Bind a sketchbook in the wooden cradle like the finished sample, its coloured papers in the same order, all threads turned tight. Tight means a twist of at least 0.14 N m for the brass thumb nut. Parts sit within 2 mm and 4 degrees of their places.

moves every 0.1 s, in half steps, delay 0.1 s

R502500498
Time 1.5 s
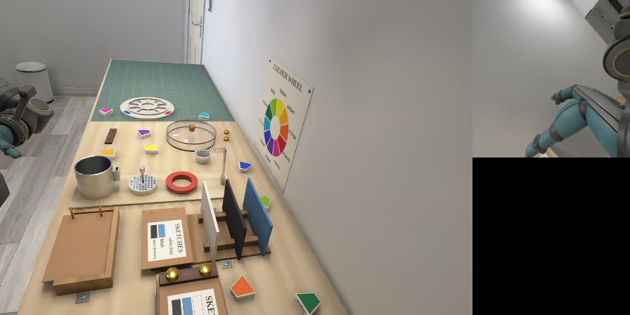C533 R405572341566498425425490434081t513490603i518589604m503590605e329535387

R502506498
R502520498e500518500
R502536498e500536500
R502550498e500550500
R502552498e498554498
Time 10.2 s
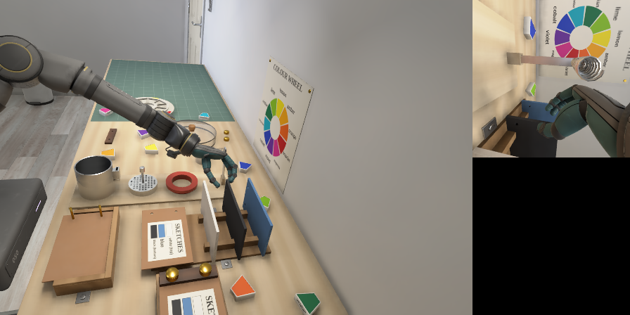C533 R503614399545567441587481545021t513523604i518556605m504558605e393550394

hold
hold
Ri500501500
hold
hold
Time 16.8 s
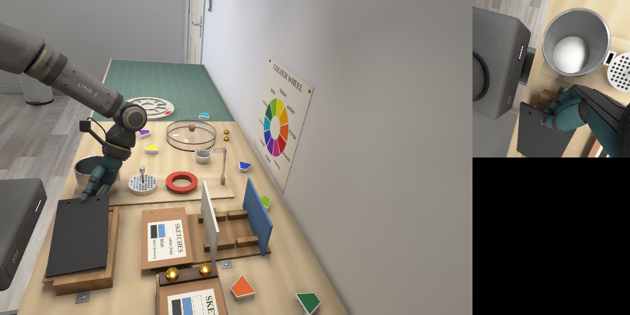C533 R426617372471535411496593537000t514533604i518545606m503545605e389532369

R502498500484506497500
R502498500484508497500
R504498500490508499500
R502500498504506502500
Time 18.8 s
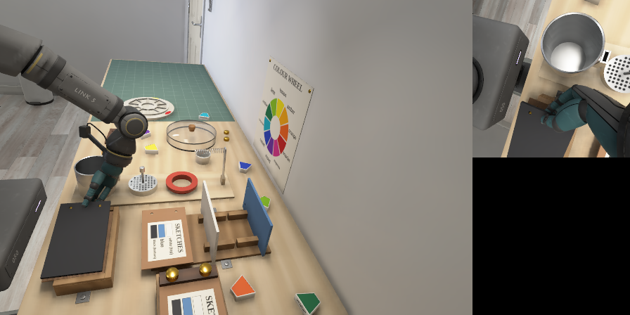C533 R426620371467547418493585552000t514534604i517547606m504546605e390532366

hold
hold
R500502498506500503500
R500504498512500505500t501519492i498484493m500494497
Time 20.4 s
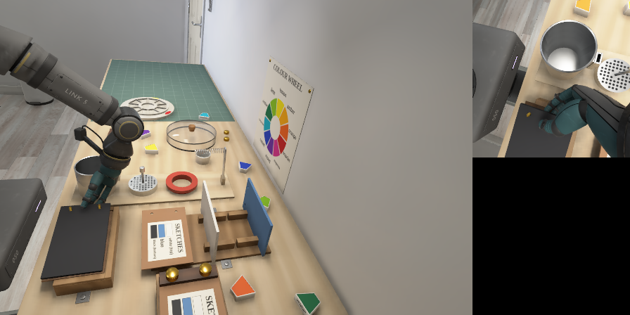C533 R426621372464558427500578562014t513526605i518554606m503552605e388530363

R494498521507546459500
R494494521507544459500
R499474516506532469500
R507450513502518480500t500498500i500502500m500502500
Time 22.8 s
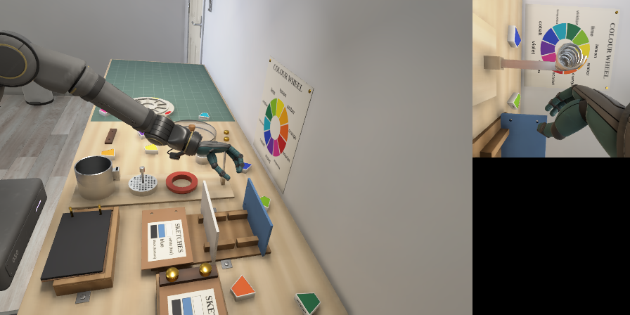C533 R511609403563562453575467557024t513521605i518557606m503557606e401543379

R544530500
R526518500
R512508499
hold
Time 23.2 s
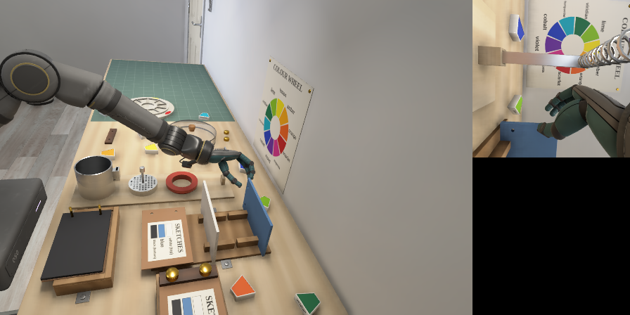C533 R518614403565561454574465558024t513521605i518557606m503557606e407551381

hold
hold
R505512488498508506500t500501500i500499500m500499500
R510524479497516514500
R516534471496524520500
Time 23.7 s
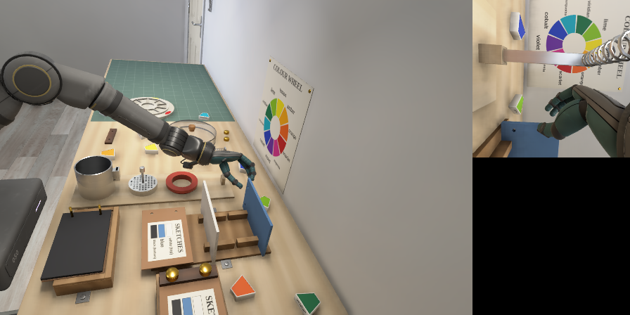C533 R518615402563561452575466557023t513521605i518557606m503557606e408552381

R516536471494524523500t500503500i500496500m500497500
R512528477495518518500t500505500i500494500m500494500
R507520485497512512500t500505500i500494500
R503510492t500505500i500494500m500494500
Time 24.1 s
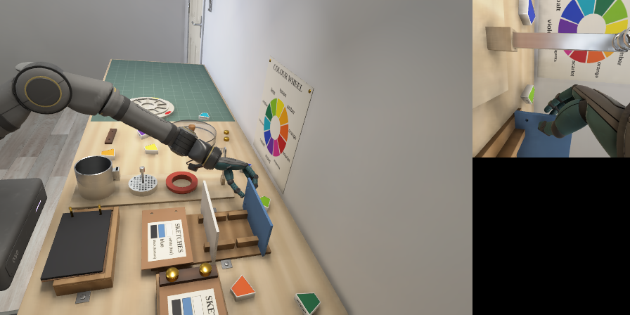C533 R520620398550566444585477548015t513525605i518553606m503553606e411556382

Rt500505500i500494500m500494500
Rt500505500i500494500m500494500
Rt500505500i500493500m500494500
Rt500501499i500496499m500498499
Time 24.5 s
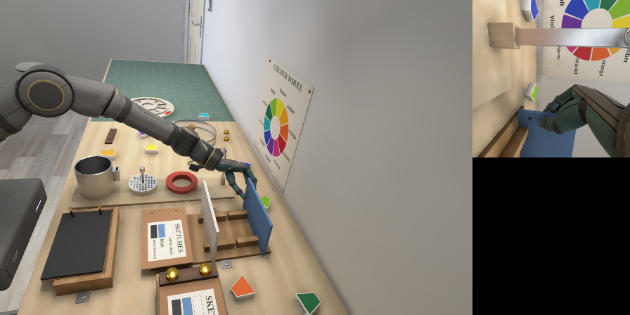C533 R520621398548567443586478546004t513529605i518546606m503546606e413557382

Rt501511496i499492497m500496498
R500498496t502522490i499487493m501494496
R499484488502496498500t504529486i498483491m501492495
R496468480502494496500t503527487
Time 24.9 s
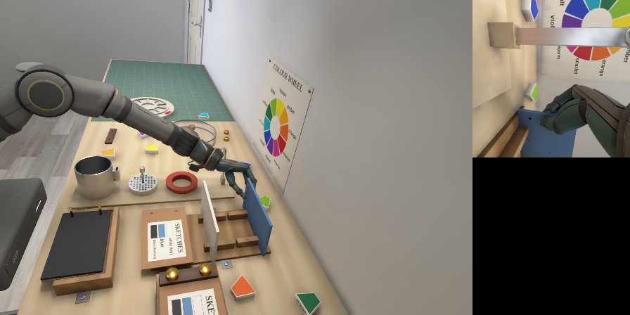C533 R520621397548567443586478546001t513531604i520544605m504545605e413557382

R494450472500494494500i496482491m500491495
R490436471498496494500
R486420471492500497500i497481490
R480404474486504499500
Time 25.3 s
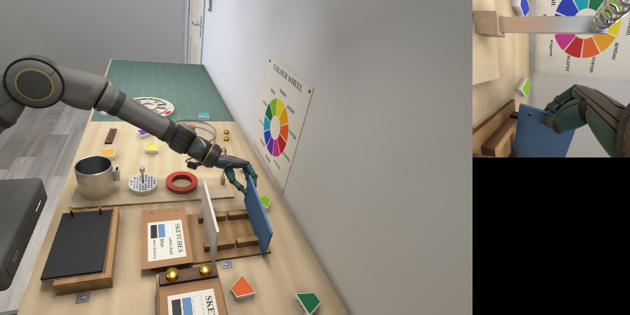C533 R520614394551565444584476549000t514533604i518545606m504546606e410553380

R474390482476508502500
R465376491466514505500t503522489i498479490m500487493
R454368506457522512500
R448378506449528520500
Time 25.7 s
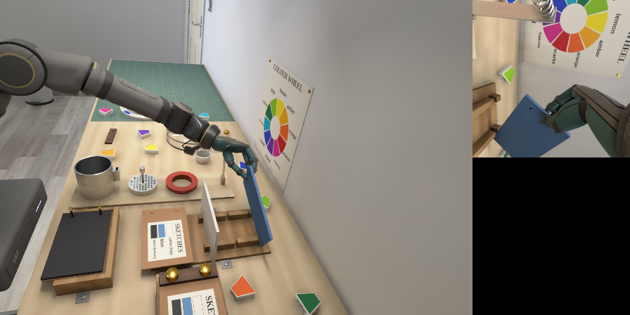C533 R516597390548558434586483548000t514534603i517547606m502545605e405546377

R428400504449530540500t502523489i499478489m503491495
R404426500457528558500
R379460494468524577500
R366488487479522588500t500523488
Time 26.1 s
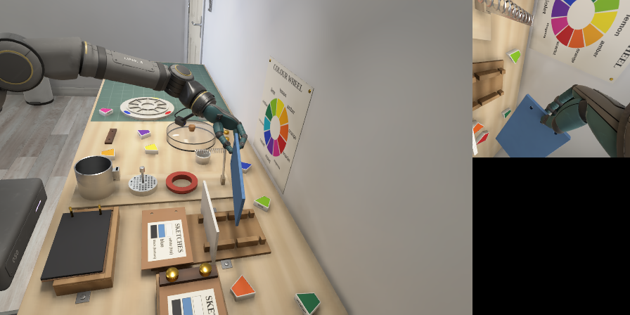C533 R504582390526546415593511535000t515533604i517546606m502544605e403544378

R360510481486520595500
R358524478490518597500
R357542474492518597500
R357558470494518595500
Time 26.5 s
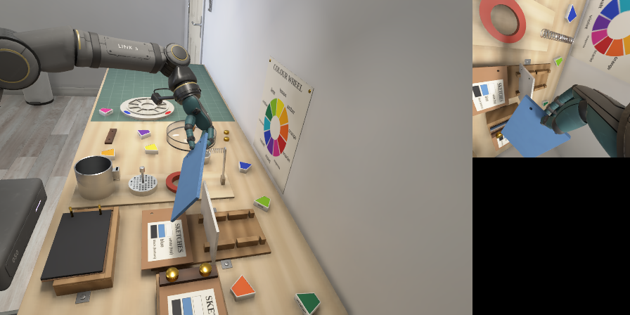C533 R482583387495543410579557523000t513532604i517545606m502544605e402543376

R361576465494520593500
R364590461493520589500t501525488i499481490
R368600459493518585500
R372604456495518581500
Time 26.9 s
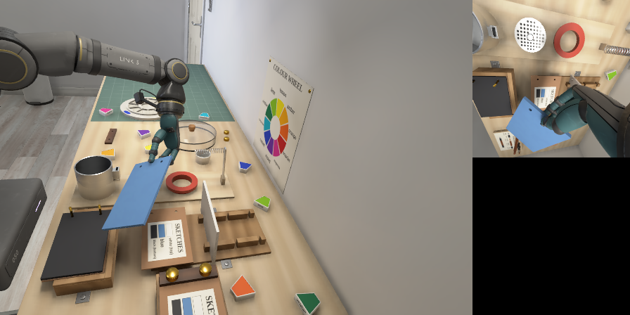C533 R460595382469531410545588515000t512531604i517544605m502544605e403542374

R386594461494516571500
R405576468495514559500
R438550479497510538500
R465528487
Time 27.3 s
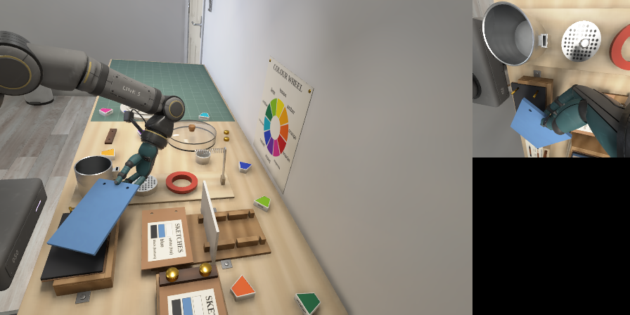C533 R442608377454513412511599509000t512531604i517544605m502544605e405543373

hold
R496504496
Rt502527487i499483491
hold
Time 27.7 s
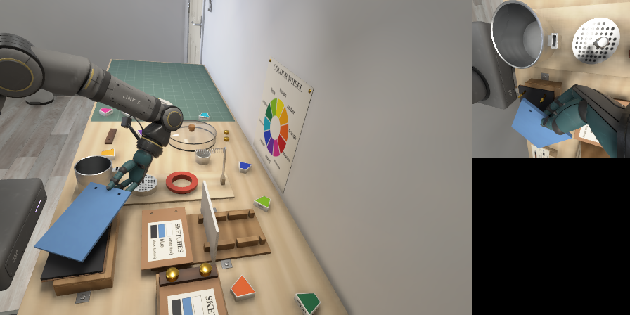C533 R439610376452511413506599509000t512531604i517543605m502544605e406544372

hold
hold
hold
hold
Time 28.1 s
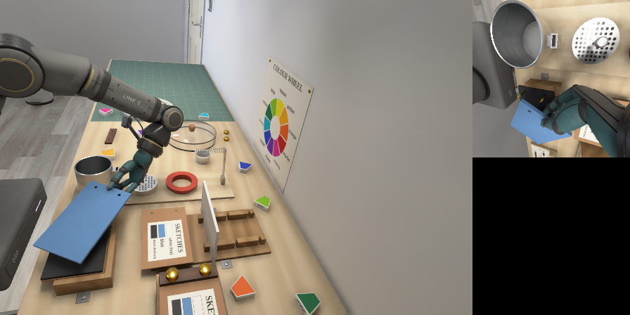C533 R439610376452511413506599509000t512531604i519543605m502545605e406544372

hold
R486494495500484502500
R471490490502468502500
R457484487504452500500
R449480484506442500500
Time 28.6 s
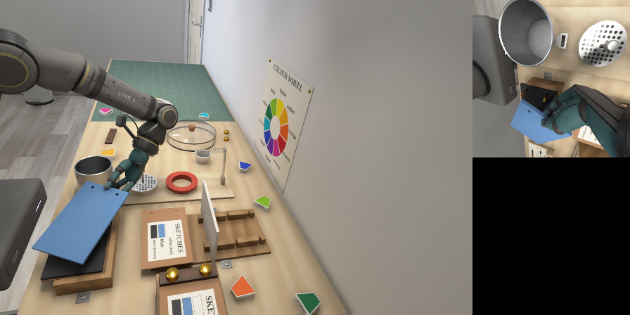C533 R437610375460511409504599510000t512531604i519543605m502545605e404542372

R444480483506438500500
R444482483508438501500
R453494484516450503500t504527487i498484492
R463506485524464504500
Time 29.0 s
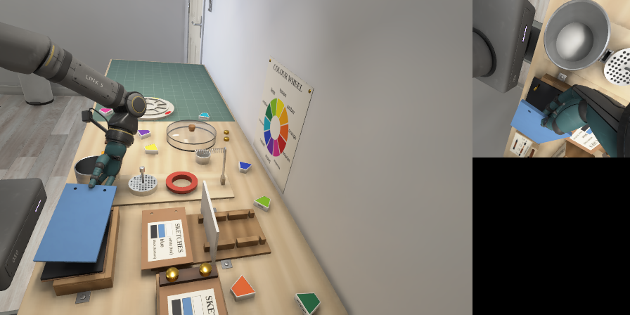C533 R430607372491515402500599515000t512531604i518543605m502545605e392533368

R475516488533480507500
R483520493537490509500
R492522501539496511500
R496522504537500509500
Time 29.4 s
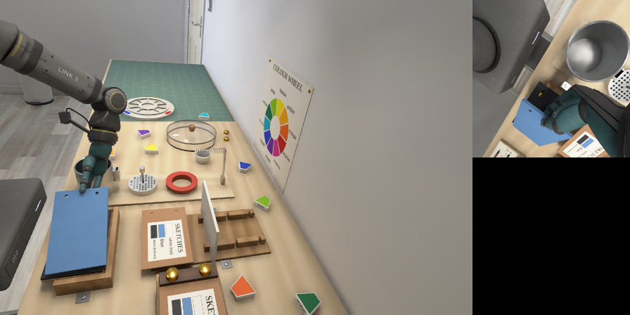C533 R426610371502531405494595531000t512531604i516544605m502544605e383528362

R498522506537500509500
R498520504537500509500
R500520504537500509500
R500518502535502509500
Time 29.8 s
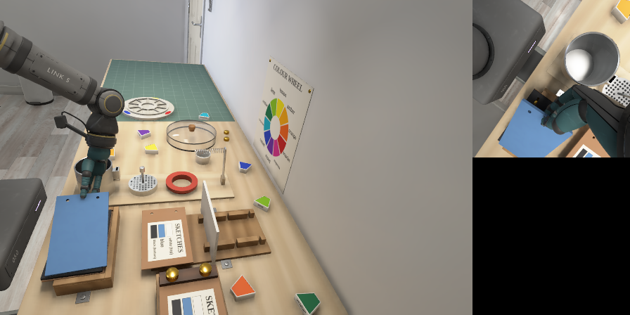C533 R425614372500549413489587549000t512532604i516545605m502545605e380527359

R502514502527502508500t503525488i500481490m502490494
hold
hold
hold
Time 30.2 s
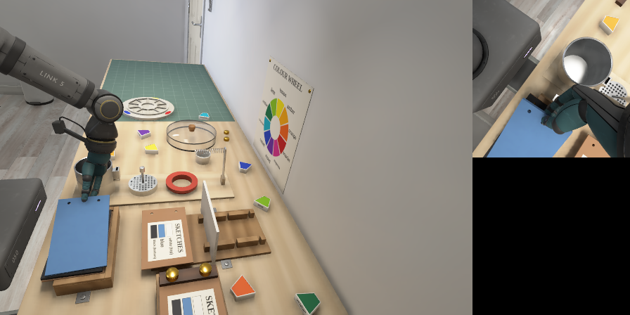C533 R425616372498560420486579560000t513533603i517546606m505546606e379526357

R500500498502500500500
hold
hold
R502502498506506502500
